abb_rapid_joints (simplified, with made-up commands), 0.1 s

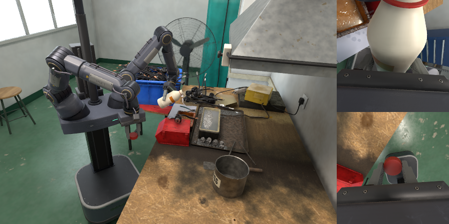R joints -24 53 12 69 -28 72 -131, 520 41 998, 0 0 -100, -9 -100 0, 38. L joints 61 24 -36 115 44 77 78, 175 432 917, 52 -54 -66, 18 -68 71, 70. Torso joints 539. Camera 1280 -247 1592, -73 46 -51, 52 85 2
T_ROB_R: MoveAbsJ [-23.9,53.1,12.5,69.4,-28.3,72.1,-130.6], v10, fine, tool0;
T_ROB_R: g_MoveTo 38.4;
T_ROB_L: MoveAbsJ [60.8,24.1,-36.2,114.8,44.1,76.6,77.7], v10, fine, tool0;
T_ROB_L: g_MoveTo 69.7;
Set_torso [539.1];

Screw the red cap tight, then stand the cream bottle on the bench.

T_ROB_R: g_MoveTo 29.1;
T_ROB_L: MoveAbsJ [55.9,15.2,-35.0,117.7,41.5,77.8,78.2], v400, fine, tool0;
T_ROB_L: g_MoveTo 60.0;
